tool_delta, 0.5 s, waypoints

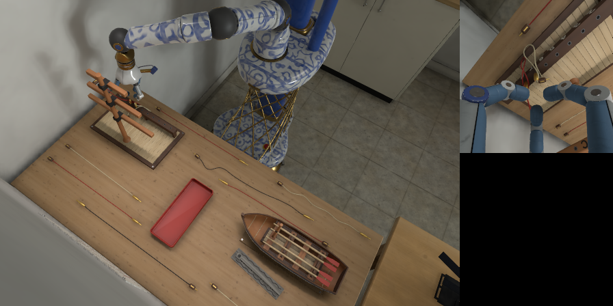R -315 1012 780, -4 100 -8, -30 -9 -95, 22, tips 0 -19 133, 16 9 132, -16 10 133. Base. Camera 1152, 5 88 47, 100 -6 0

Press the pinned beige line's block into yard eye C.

R501505507508504454501t500500500i501500500m500500500
